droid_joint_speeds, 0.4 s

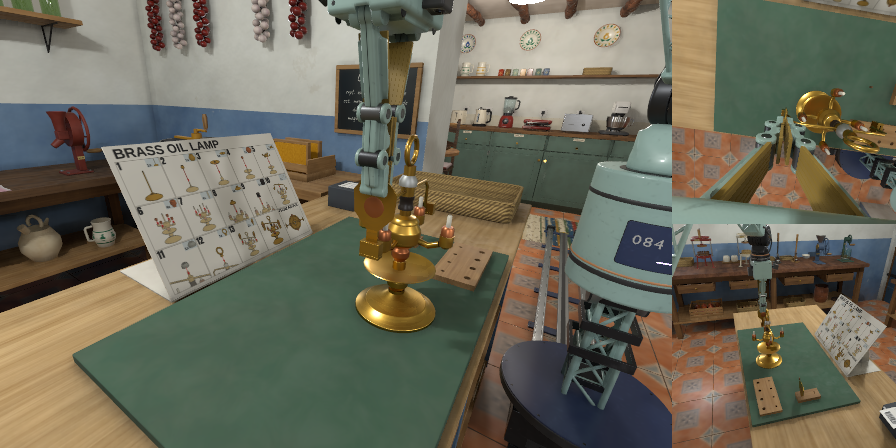R joints 29 44 79 0 57 61, 822 -432 269, 0 0 -100, -100 0 0, 1. Torso joints 162. Camera 1180 -260 355, -79 -50 -35, -55 84 3

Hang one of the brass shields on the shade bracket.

[0.00, 0.02, 0.01, 0.00, -0.03, 0.00, 1.00, 0.000]
